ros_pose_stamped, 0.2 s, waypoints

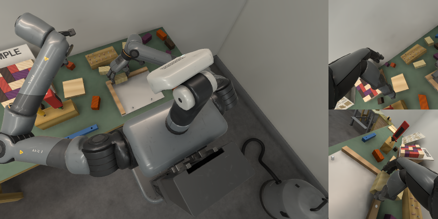R 514 24 87, 0 3 -100, 0 100 3, 68, tips 17 5 124, 27 89 125, 6 89 125, -14 42 56. L 563 224 332, 0 0 -100, -100 0 0, 96, tips 17 13 122, 29 -106 123, 6 -107 125, -13 -41 67. Base. Camera -43 147 905, 30 -28 -91, -49 -87 10
right_pose: {position: {x: 0.5143, y: 0.0245, z: 0.0871}, orientation: {x: -0.001, y: 1.000, z: 0.016, w: 0.000}}
right_gripper: {position: 0.0676}
right_thumb: {thumb_x: 0.0168, thumb_y: 0.0052, thumb_z: 0.1237}
right_index: {index_x: 0.0275, index_y: 0.0894, index_z: 0.1248}
right_middle: {middle_x: 0.0056, middle_y: 0.0893, middle_z: 0.1246}
right_ring: {ring_x: -0.0135, ring_y: 0.0422, ring_z: 0.0562}
left_pose: {position: {x: 0.5634, y: 0.2237, z: 0.3318}, orientation: {x: 0.707, y: -0.707, z: 0.000, w: 0.000}}
left_gripper: {position: 0.0960}
left_thumb: {thumb_x: 0.0169, thumb_y: 0.0130, thumb_z: 0.1219}
left_index: {index_x: 0.0291, index_y: -0.1060, index_z: 0.1235}
left_middle: {middle_x: 0.0056, middle_y: -0.1069, middle_z: 0.1246}
left_ring: {ring_x: -0.0131, ring_y: -0.0405, ring_z: 0.0667}
base: {forward: 0.0000, left: 0.0000, turn_left: 0.000}

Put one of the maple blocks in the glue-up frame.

right_pose: {position: {x: 0.5157, y: 0.0252, z: 0.0463}, orientation: {x: -0.002, y: 1.000, z: 0.015, w: 0.000}}
right_gripper: {position: 0.0539}
right_thumb: {thumb_x: 0.0168, thumb_y: 0.0062, thumb_z: 0.1237}
right_index: {index_x: 0.0275, index_y: 0.0889, index_z: 0.1248}
right_middle: {middle_x: 0.0056, middle_y: 0.0888, middle_z: 0.1246}
right_ring: {ring_x: -0.0134, ring_y: 0.0423, ring_z: 0.0561}
left_pose: {position: {x: 0.5635, y: 0.2235, z: 0.3318}, orientation: {x: 0.707, y: -0.707, z: 0.000, w: 0.000}}
left_thumb: {thumb_x: 0.0169, thumb_y: 0.0127, thumb_z: 0.1220}
left_ring: {ring_x: -0.0129, ring_y: -0.0406, ring_z: 0.0666}
base: {forward: -0.0002, left: 0.0000, turn_left: 0.000}
